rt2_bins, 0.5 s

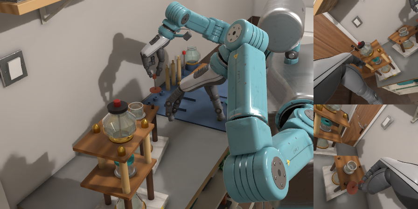R 526 -161 304, -1 0 -100, 89 45 -1, 3, tips 15 34 125, 16 58 126, 7 45 63. L 341 269 401, 0 0 -100, -100 0 0, 96, tips 15 12 123, 21 -106 124, 4 -106 125. Base. Camera 280 1045 878, 17 -85 -50, -98 -17 -6

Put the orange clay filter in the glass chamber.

0 168 189 133 128 129 136 255 128 128 128 128 128 128 128 128 128 128 128 128 128 128 128 0 128 128 128 128 128 128 128 128 128 128 128 128
